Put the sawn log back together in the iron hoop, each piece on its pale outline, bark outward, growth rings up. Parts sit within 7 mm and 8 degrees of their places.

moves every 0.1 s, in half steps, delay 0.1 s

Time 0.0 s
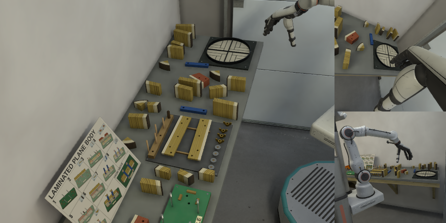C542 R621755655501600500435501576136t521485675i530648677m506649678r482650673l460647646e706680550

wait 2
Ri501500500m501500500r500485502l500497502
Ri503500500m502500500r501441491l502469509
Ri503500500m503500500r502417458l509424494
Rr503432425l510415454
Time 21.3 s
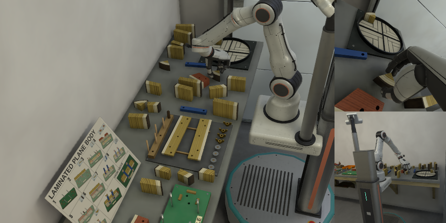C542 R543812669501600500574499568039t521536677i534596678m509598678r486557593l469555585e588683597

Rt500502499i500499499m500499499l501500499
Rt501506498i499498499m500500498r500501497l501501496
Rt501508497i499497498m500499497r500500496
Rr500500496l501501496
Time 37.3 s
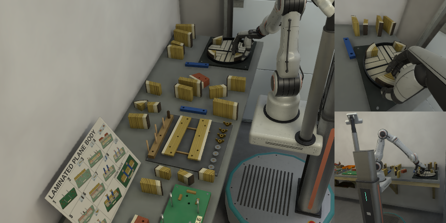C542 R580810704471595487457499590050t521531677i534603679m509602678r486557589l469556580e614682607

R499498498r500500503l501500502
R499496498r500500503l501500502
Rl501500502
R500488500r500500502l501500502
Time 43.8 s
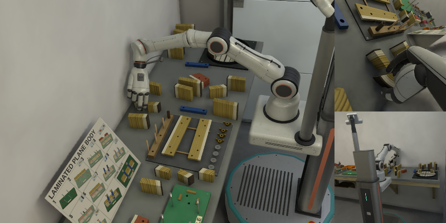C542 R439813617476597508507510401047t521532677i534602678m509601678r486558594l469555585e541723608

Rt500512500i500489500m500488500
Rt500509500i500490500m500495500
Rt500502499i499501500m500500499
Rt501507497i499500499m500498498r500500497l501501497
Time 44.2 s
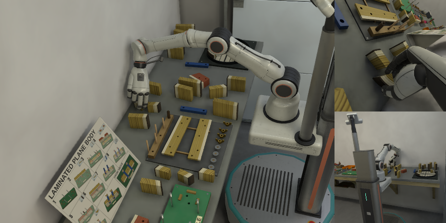C542 R439813617476597508507510401035t521538678i534594679m509594679r486558594l469555585e541723608

Rt501512496i499498498m500495497r500500496l501501496
Ri499496499r500500496
R502488499i499494499m500493498r500500496l501501496
R502472499r500500496
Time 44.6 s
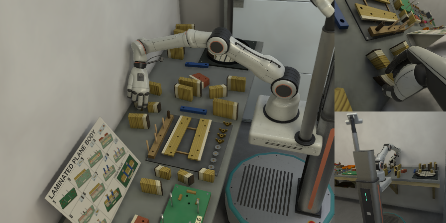C542 R439813617476597508507510401033t522540676i534596678m509594678r486557589l470557580e541723608

R505448504r500501496l501501497
R511426509500502500500r500501496l500501497
R522412524500506500500
R535414541500512500500r500501496l500501497
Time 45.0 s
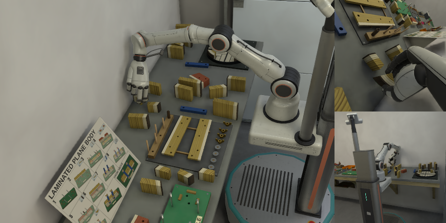C542 R440801618475596509506511401033t522540676i534595678m509594678r486558585l470558576e544719608

R551432560499516498500
R564452572499518498500r500501497l500501497
R571472577499520498500
R573486580500520500500r499502498
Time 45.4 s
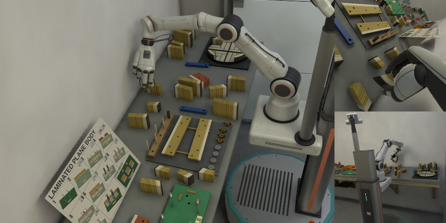C542 R453787634477597512492510401033t522540676i534595678m509594678r486559580l469559572e556706611

R575498579502520499500
R576502578500520497500
R578502574500520497500
R578502574502520499500
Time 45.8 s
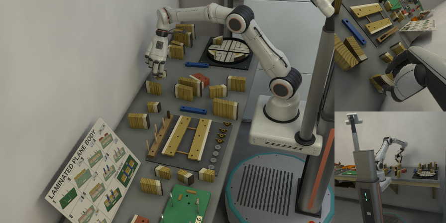C542 R469788652479597515477510403033t522540676i534595678m509594678r486561580l469559572e567700615

R579502571500520500500
R582502572499520498500
R582502572500520497500
R582504569502520499500
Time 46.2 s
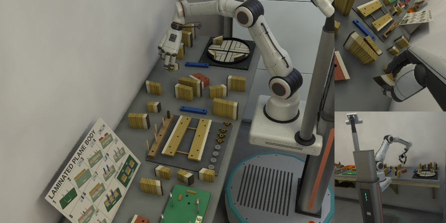C542 R486788668481597517463509408033t522540676i534595678m509594678r486561580l469559572e576696618

R584502568502520499500
R585502567502520499500
R585502567500518497500
R587504565500518497500
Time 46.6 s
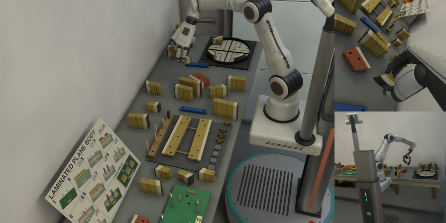C542 R504789683484597520450509414033t522540676i534595678m509594678r486561580l469559572e585693621

R586502561502518499500
R588502560502520499500
R589502561502520499500
R588502560500518497500
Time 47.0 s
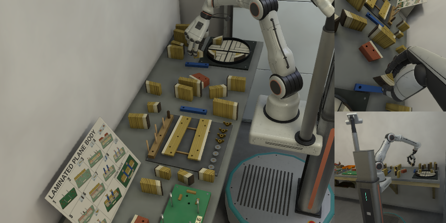C542 R523790697487597522438509422033t522540676i534595678m509594678r486561580l469559572e592692624

R589502559500518497500
R591502557502518499500
R591502557502518499500
R592502555500518497500
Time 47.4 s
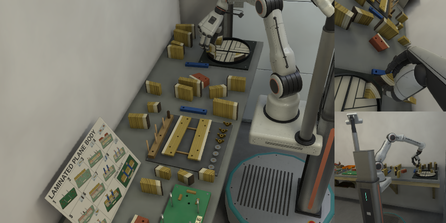C542 R543791711490597524428509431033t522540676i534595678m509594678r486561580l469559572e599693628

R590502553500518497500
R592502555502518499500
R592502555502516499500
R592506552502516499500
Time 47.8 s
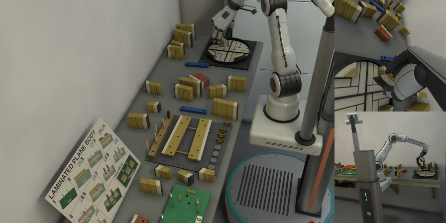C542 R563792723493597524419509441033t522540676i534595678m509594678r486561580l469559572e605696633

R592510549503518498500
R594512548502518499500
R587518545500516497500
R578526540500514497500
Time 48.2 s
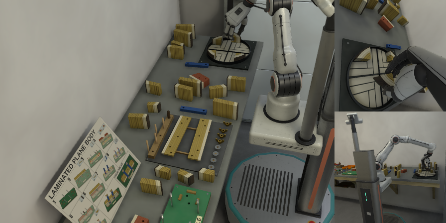C542 R583795735497597525413509452033t522540676i534595678m509594678r486561580l469559572e613701640

R558530529502510499500
R535530517503506498500
R514522505
R502508499t499510498
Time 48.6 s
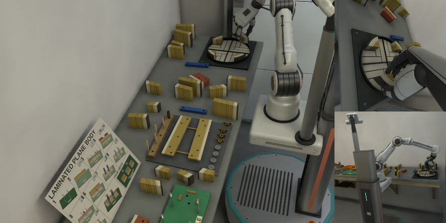C542 R592802740499597525410510457033t522540676i534595678m509594678r486561580l469559572e616704644

hold
R499498498500500500500
hold
hold
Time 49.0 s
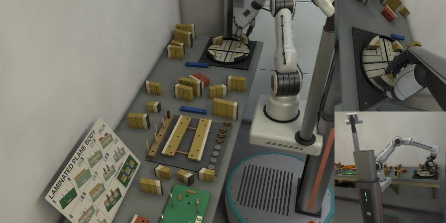C542 R592802740499597525410510457033t521539676i534595678m509593678r486561580l469559572e616704644

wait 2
R498498497
R496498495
hold
Rt501511498
